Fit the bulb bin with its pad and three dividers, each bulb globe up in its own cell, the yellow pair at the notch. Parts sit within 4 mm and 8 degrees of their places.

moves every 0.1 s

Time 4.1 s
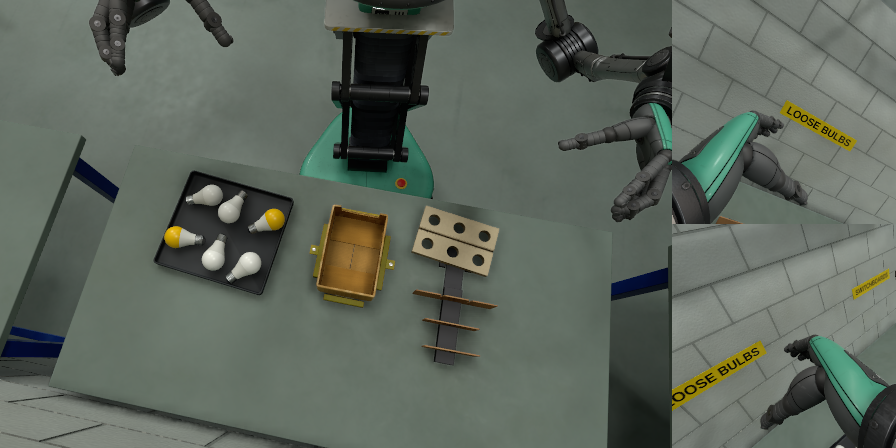C573 R453603334531542415413477457096t515488623i521606624m504606625r487607622l472604602e410655405 L583639313409519463471536589096t515512623i521394624m504394625r487393622l472396602e620704409

B520491486
B527487481
B533484478
B536482475
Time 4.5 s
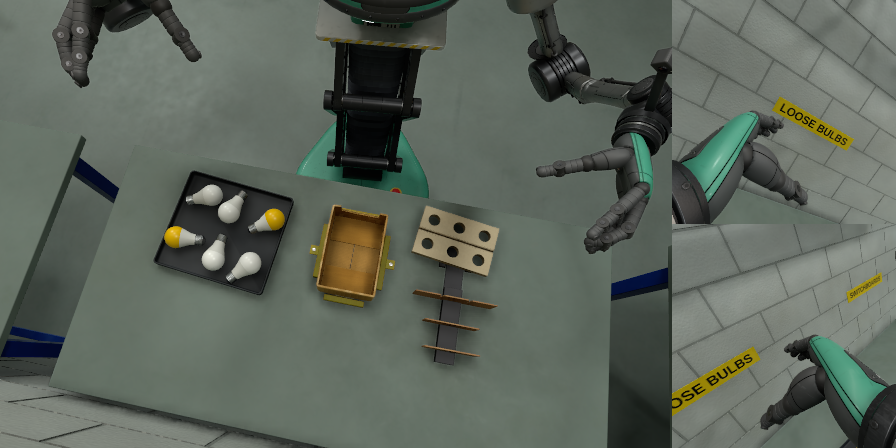C573 R442603328526542413411476462096t515488623i521606624m504606625r487607622l472604602e402655401 L571639300407519468476536590096t515512623i521394624m504394625r487393622l472396602e613704394

B537482475
B534484476
B529487480
B522490484
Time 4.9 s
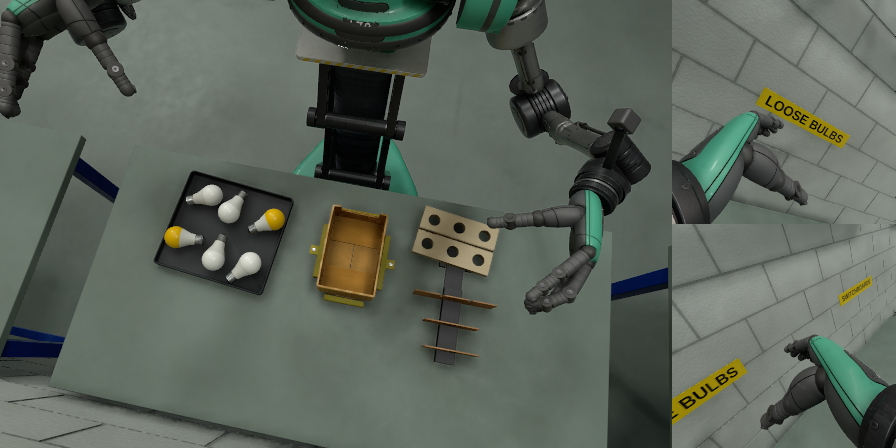C573 R427603320521542412408477467096t515488623i521606624m504606625r487607622l472604602e392655396 L554639284405519474482536591096t515512623i521394624m504394625r487393622l472396602e601704374

B514493490
hold
hold
hold
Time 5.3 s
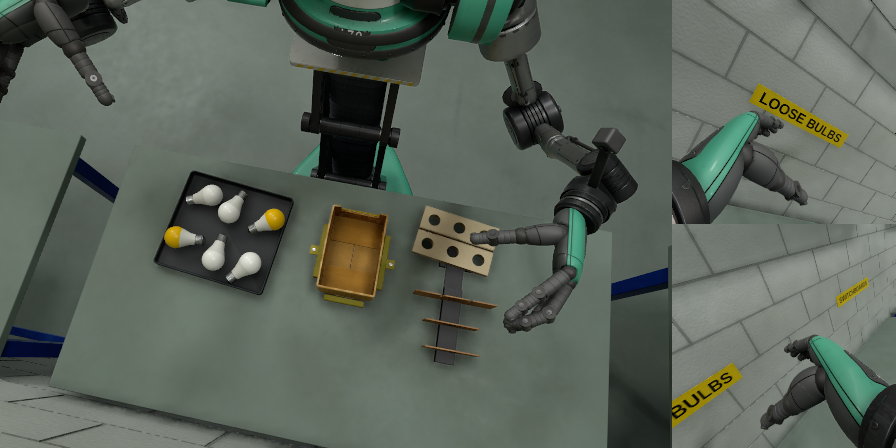C573 R421603318519542411408477469096t515488623i521606624m504606625r487607622l472604602e389655395 L547639279405519476484536592096t515512623i521394624m504394625r487393622l472396602e598704369

hold
L500500499
hold
hold
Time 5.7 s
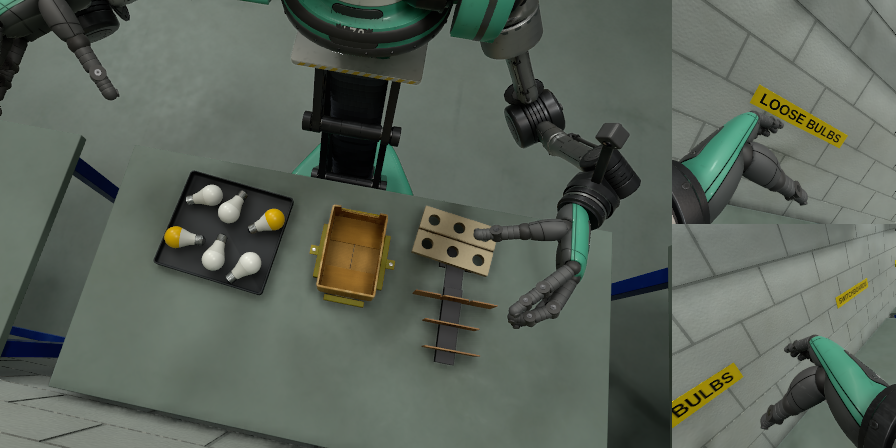C573 R422603318519542411408477470096t515488623i521606624m504606625r487607622l472604602e389655395 L548639279405519476484536592096t515512623i521394624m504394625r487393622l472396602e598704369

hold
hold
hold
hold
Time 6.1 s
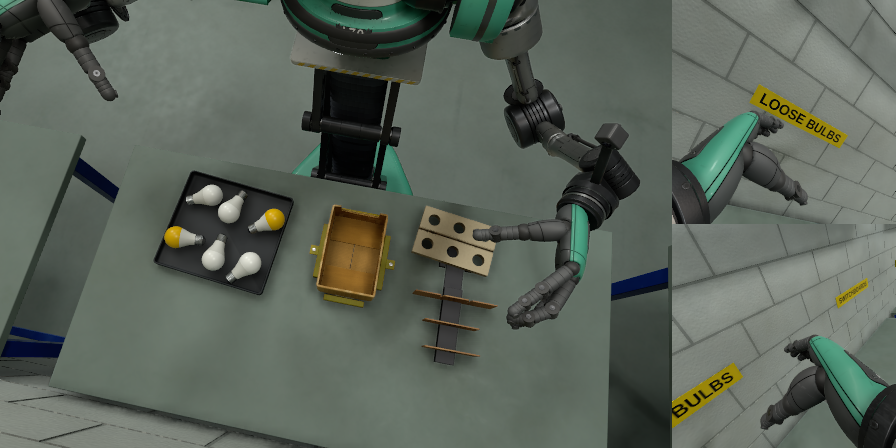C573 R422603319519542411408477470096t515488623i521606624m504606625r487607622l472604602e389655395 L548639280405519476484536592096t515512623i521394624m504394625r487393622l472396602e598704369

Lm500503500
Li498500500m500520498r500513502l500503502
Li496500500m500547483r501546492l502524507
Li495500500m502555459r502561468l506556494
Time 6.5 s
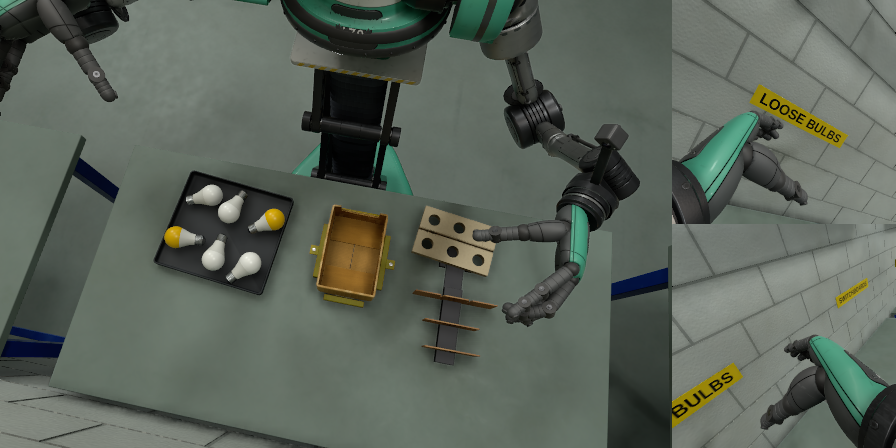C573 R422603318519542411408477470096t515488623i521606624m504606625r487607622l472604602e389655395 L548639279405519476484536592091t515512623i519394624m504419621r488413623l472403606e598704369

Lm502538455r502548450l507560465
Li498500500m502514468r501520455l504537454
Lr501503476l501509465
hold
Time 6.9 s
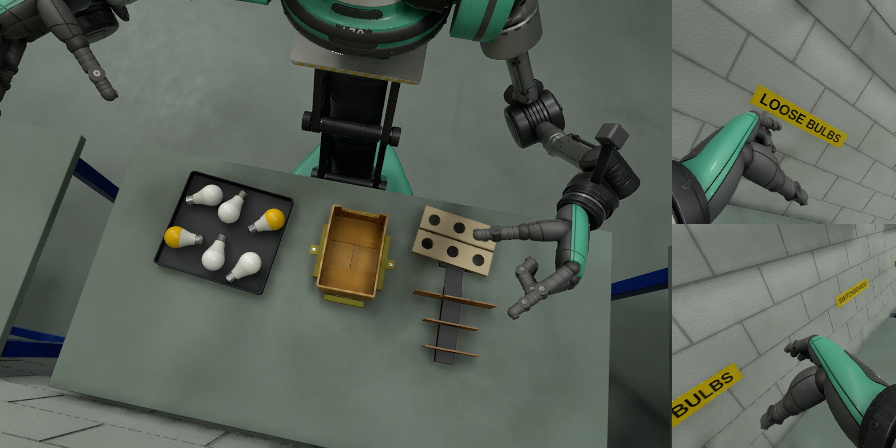C573 R422603319519542411408477470096t515488623i521606624m504606625r487607622l472604602e389655395 L548639279405519476484536592072t515512623i516395624m506456575r489460569l478462565e598704369

R500500500t500501500i500499500m500499500r500499500l500499500 L500500500t500499500i500501500r501500497l501499495
R500506499500498502500t500506501i500494501m500493500r500493500l500495503 L502507503500501498500t500494501i500507501r500500499
R501514498500494504500t500512501i500489501m500488500r500488500l500492504 L504517508501501494500t500489501i500512501
R502523498500490507500t500515501i500486501m500488500r500488500 L506529513502502490500t500485501i500515501
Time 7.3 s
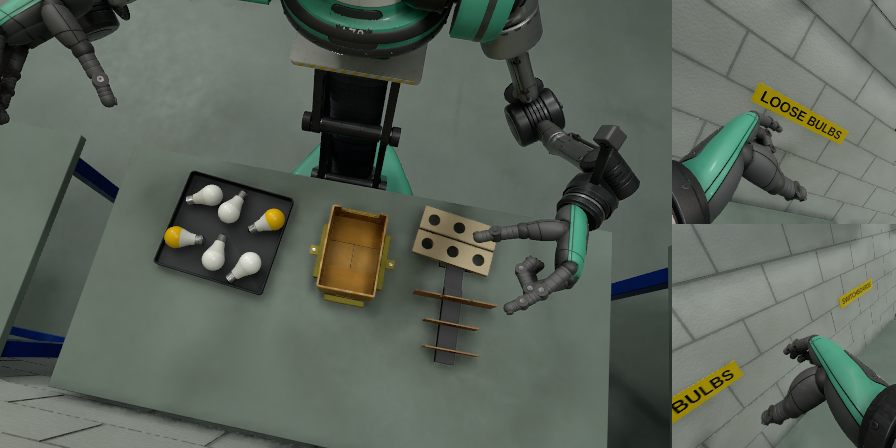C573 R422606318521542412410474466090t515494624i521599625m504599625r488599622l472600605e388658398 L549643281405523477486536592062t515506624i516402625m506456575r490460566l479461560e599704372

R503530498499487509500t500513500i500488500m500488500r500488500l501493503 L508539518503503487500t500487500i500514500
R503535497499486510500t500505500i500498500m500498500r500494500l501494503 L510545520504503485500t500488500i500513500
R504536496499485511500i500501500m500499500r500499500l500493502 L510547521504503484500t500496500i500502500
R504536495500485511500t500502500i500498500m500496500r500498500 L510548520504504483500t500487500i500511500m500500498r500500499l500499499
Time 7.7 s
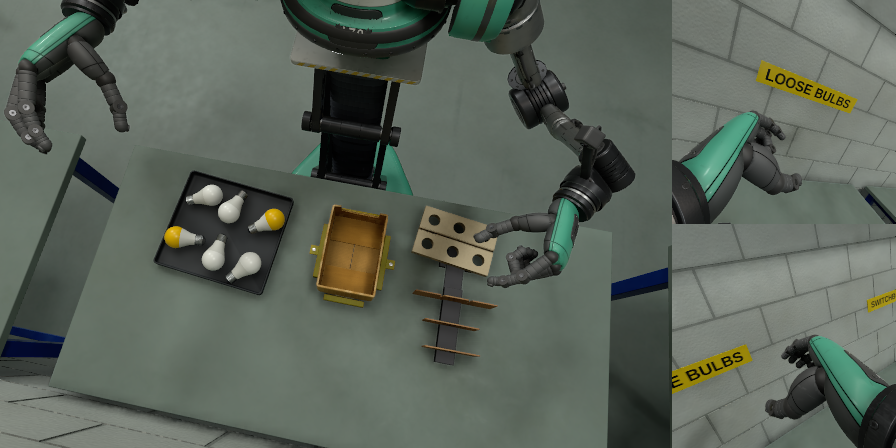C573 R424620317532545417423461449071t515505624i521591626m504591625r488589622l473590609e386667415 L553662289411542481497534594040t515491624i516418625m506456575r490460566l479461560e603706384

R504536494500485511500t500515500i500492500m500495500 L510549520504504483500t500497500i500503500m500501500r500501500l500499500
R503537494500485511500t500501500i500501500m500499500r500499500l500503499 L511549520504504484500t500496500i500503500r500501500
R503537495500485510500t500498500i500499500m500499500r500499500l499504499 L510549520504504484500t500495499i500506499m500501500r500500499
R503536496499485510500l499504499 L509548520503504483500t500501500i499500500m500499500r500499500l500501500
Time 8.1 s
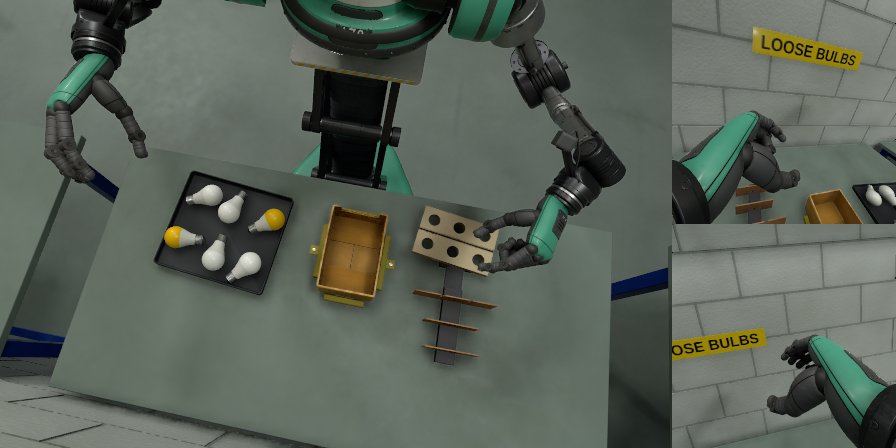C573 R426635315542551425443451434063t515509625i521588626m504588625r488588622l473587610e391681424 L558683297423563489509528595030t515485624i515423625m506457574r490460566l479460560e606707396

R503536496499486511500i500498500l499503499e508513521 L509548520503504483500t499500500m500499500
R503536495500486511500 L510549521504503484500t500501500
R504536494500485511500 L510549521504503484500i500499500
R504535495500484511500l500501500 L510549520504504483500
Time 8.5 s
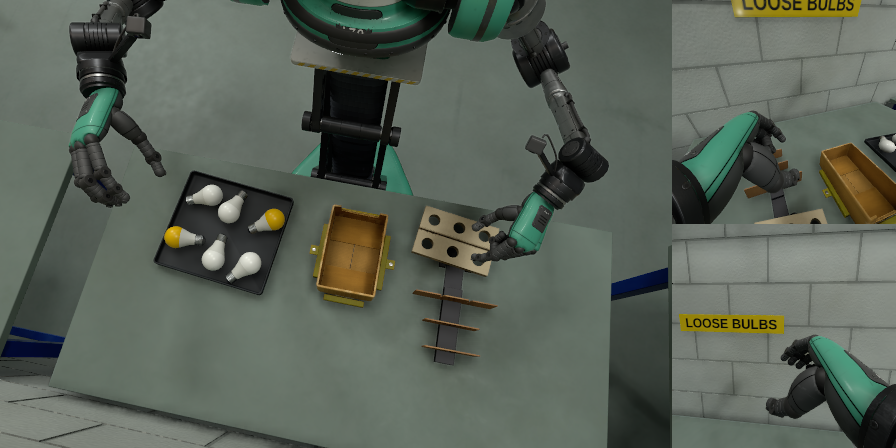C573 R428651313549557434466443425064t515508625i521586626m504587625r488587622l473587610e393685431 L563705306440580495519521596031t515485624i515422625m506456574r490460566l478461560e608706408

R504535495499485511500 L509549519504504483500
R504535495499485511500 L509549520504503484500
R504536495499485511500 L509550521504503484500
R504535495500485511500 L509549520504503484500
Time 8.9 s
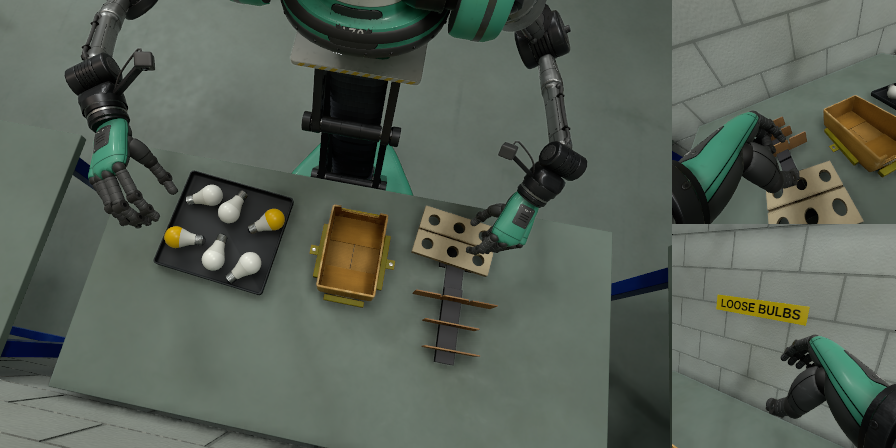C573 R429664312552564444490439421064t515508625i521586626m504587625r488587622l472589609e392683434 L567724314458591501527512596031t515484624i515422625m506456574r490460566l478461560e609703418

R504535495500485511500 L509547519503503484500
R504535495499485511500 L508539515503503487500
R505535495499485511500 L505528511502502491500
R505535495499485511500 L503515507501501494500
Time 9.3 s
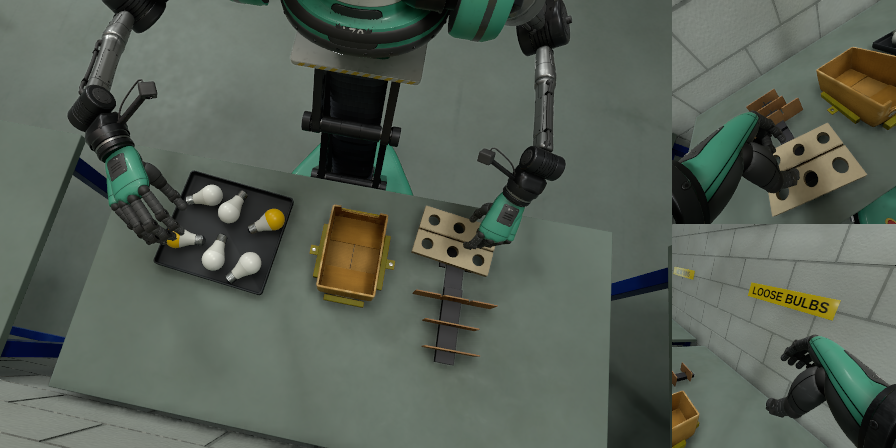C573 R431680310553572455516439422064t515507625i521586626m504587625r488587622l472589609e395687428 L571742321477597506533501594031t515484624i515422625m506456574r490460566l478461560e609701423

R504535496499485511500 L501506503
R504536496499485511500
R505535495500485511500
R505535495500485511500
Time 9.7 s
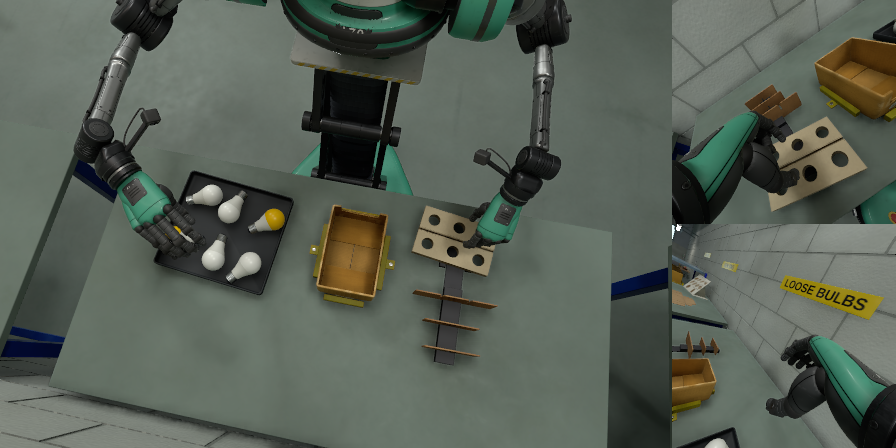C573 R433697309550580467545444431064t515507625i521586626m504587625r488587622l472589609e398691420 L572745323481598507533500594031t515484624i515422625m506456574r490460566l478461560e609701424

R504535495499486511500
R505535495499486511500
R505535496499485511500
R505535496500485511500
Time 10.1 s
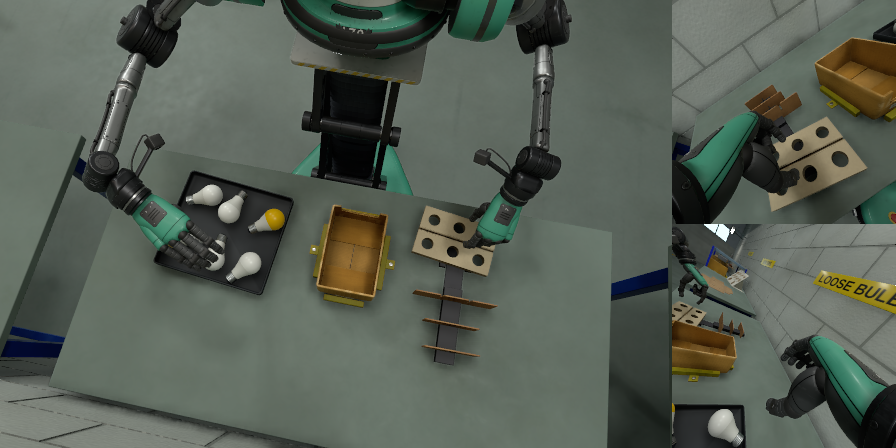C573 R435712307542587476567452444064t515507625i521586626m504587625r488587622l472589609e401694411 L572745322481598507533500594031t515484624i515422625m506456574r490460566l478461560e609701424

R505534495500486510500
R504528496499489509500
R503521497499491507500
R501512499500495504500
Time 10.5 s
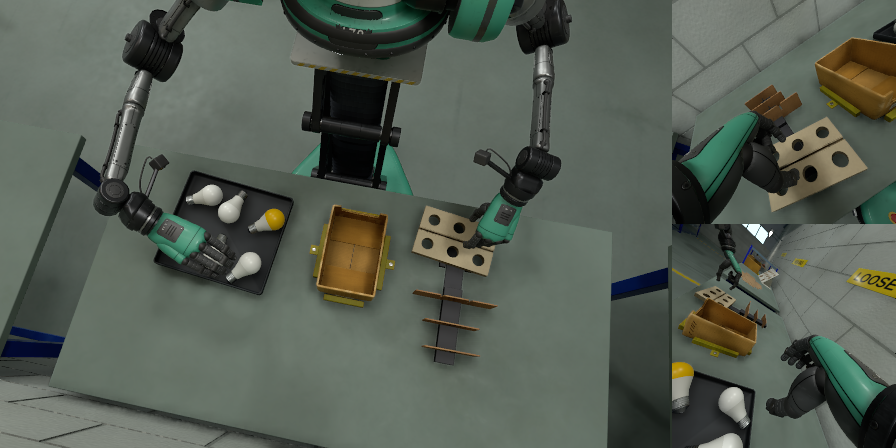C573 R437724306535592482581461456064t515507625i521586626m504587625r488587622l472589609e404695404 L572745322481598507533500594031t515484624i515422625m506456574r490460566l478461560e609701424

R500504500
hold
hold
hold
L498508499
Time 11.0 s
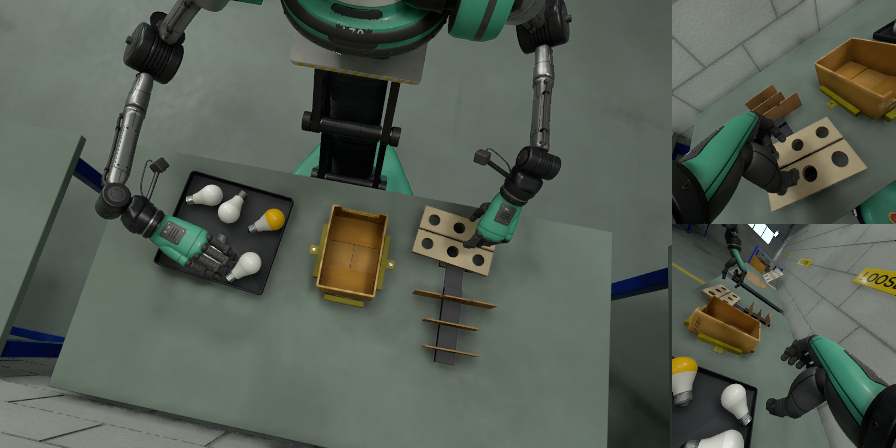C573 R437726306534593483583462458064t515507625i521586626m504587625r488587622l472589609e404695403 L572745322481598507533500594031t515484624i515422625m506456574r490460566l478461560e609701424

L496517499
L495522499500501500500
L494523499
L495521499t500495500i500505500m500500499r500500499
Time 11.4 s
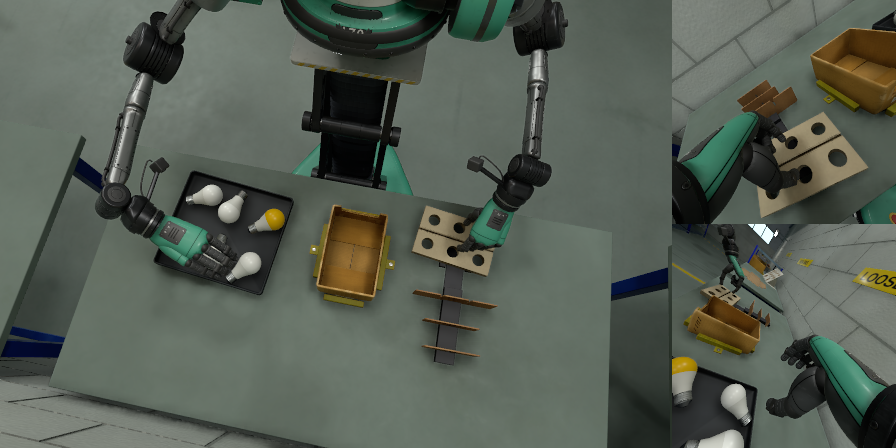C573 R437726306534593483583462458064t515507625i521586626m504587625r488587622l472589609e404695403 L570752322481598507534500594031t515484624i515422625m506456574r490460566l478461560e607703423

L497517500t500499500i500501500m500501500r500501500
L499515500t500495500i501505500m500500499r500500499
L499514500t500501500i500499500m500500501r500500501
L500513500
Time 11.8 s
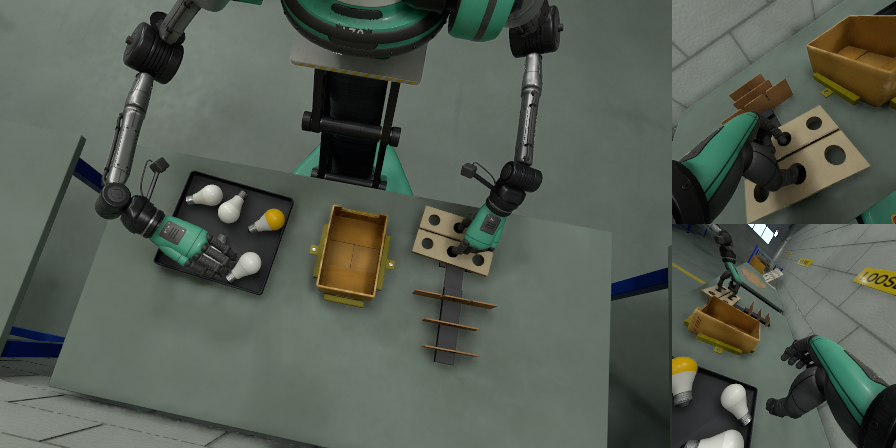C573 R437726306534593483583462458064t515507625i521586626m504587625r488587622l472589609e404695403 L569760322481598507534500594025t515481624i515426625m506456574r490460565l478461559e605704422

L500511500
L500507500i500499500
L500502500
hold
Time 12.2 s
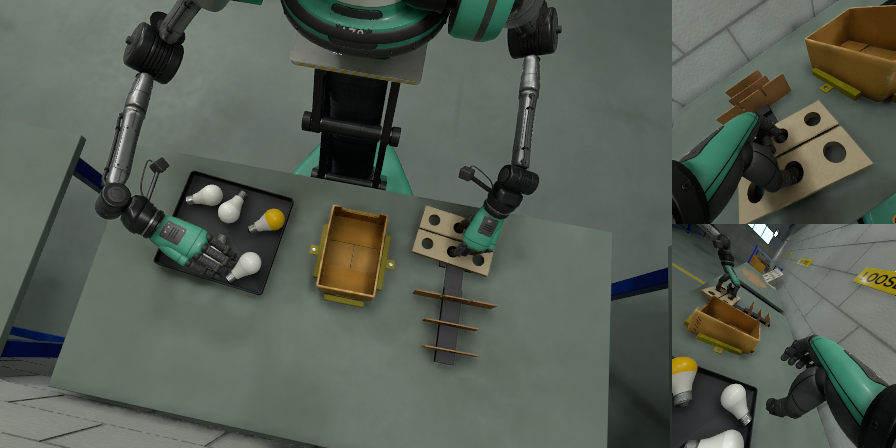C573 R437726306534593483583462458064t515507625i521586626m504587625r488587622l472589609e404695403 L569764322481598507534500594028t515483624i515424625m506456575r490460566l478461560e605705422

Lt500497500i500503500
Lt500495500i500505500
hold
Lt500496500i500505500
Lt500497500i500505500
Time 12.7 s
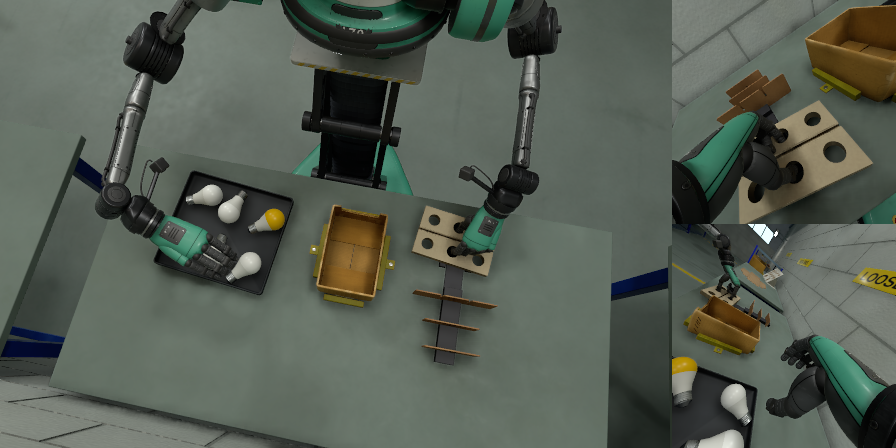C573 R437726306534593483583462458064t515507625i521586626m504587625r488587622l472589609e404695403 L569763322481598507534500594022t515478624i515428625m506456575r490460566l478461560e605705422

Lt500497500i500505500
Lt500500501i499500500
Lt500495499i500506499m500500499r500500499
Lt501488497i502512497m500500497r500500497l501499498
Lt501483495i502517495
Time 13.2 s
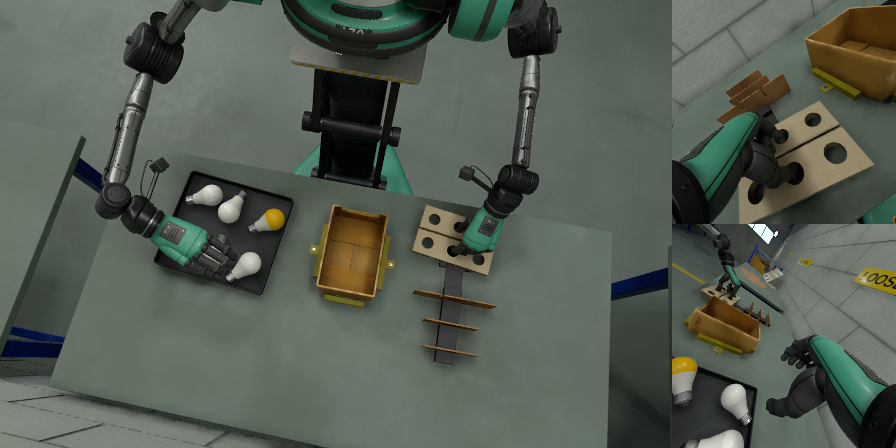C573 R437726306534593483583462458064t515507625i521586626m504587625r488587622l472589609e404695403 L569763322481598507534500594017t515476624i515432625m506456573r490460565l479461558e605705422

Lt501484496i502516495m500500497r500500497l501499497
Lt501483496i502517495m500500497r500500497
Lm500500497r500500497l500500498
Lm500500497r500500497l500500498
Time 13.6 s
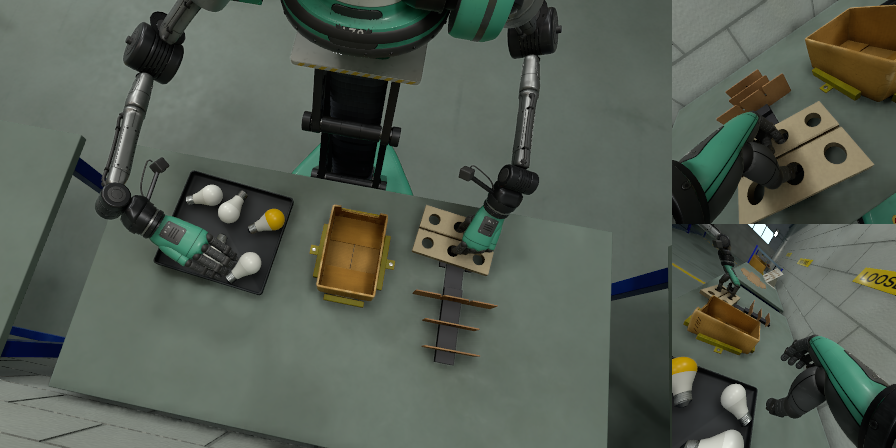C573 R437726306534593483583462458064t515507625i521586626m504587625r488587622l472589609e404695403 L569763322481598507534500594017t515476624i515433625m506456570r490460562l479460556e605705422

hold
L500498500m500500497r500500497l500499498
L500490500
L499481500500501500500m500500497r500499497l500499498
L496474499500504500500
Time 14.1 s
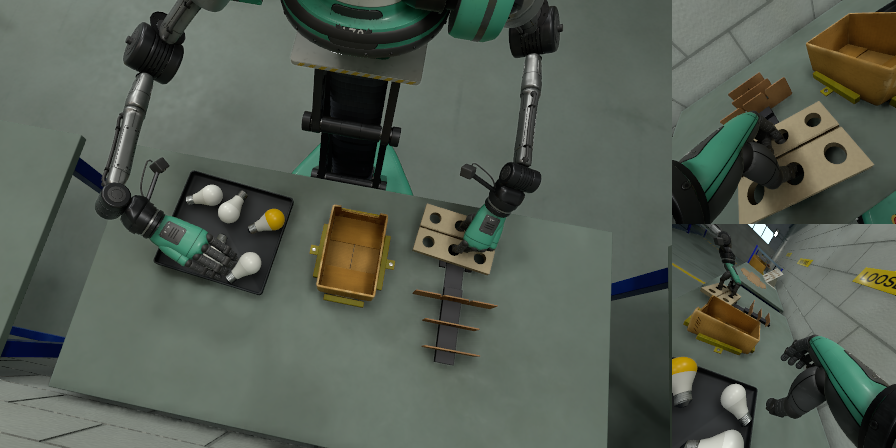C573 R437726306534593483583462458064t515507625i521586626m504587625r488587622l472589609e404695403 L569760322481598507535500594017t515476624i515433625m507456565r490460558l478459553e606704422

L493470499500508500500m500499498l500499498
L489469498500512500500m500499498r499499499e512495487
L485470497500516500500
L483473496500518500500
